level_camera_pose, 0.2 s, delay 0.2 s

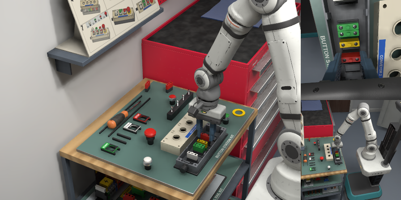R 155 939 1234, 0 100 1, -86 -1 52, 33. Base. Camera 1799, -2 54 84, 100 3 0
R539735559500600501414499552033 B500500500

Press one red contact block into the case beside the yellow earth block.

R539739559499600501414499551000
